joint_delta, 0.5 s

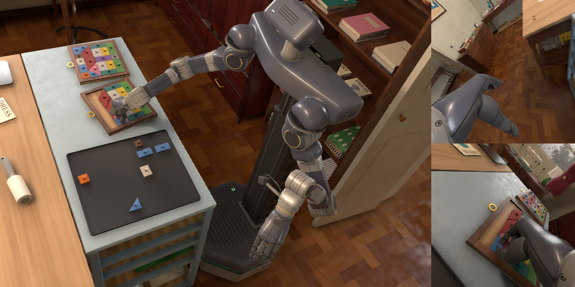R joints 51 52 -78 86 13 -102 95, 514 -356 38, 0 0 -100, 29 -96 0, 3, tips 15 33 125, 16 57 126, 6 45 65, -10 41 58, -21 41 52. L joints 107 38 -61 132 39 -104 16, 310 420 170, 0 0 -100, -87 -50 0, 96, tips 15 12 123, 21 -106 124, 4 -106 125, -13 -107 122, -28 -104 102. Torso joints 617. Base. Camera 848 786 1296, -39 -52 -75, -88 46 14

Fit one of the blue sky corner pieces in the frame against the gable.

R501498499503498497501503t500498500i500502500m500500500r501500500l501500500 B500500500
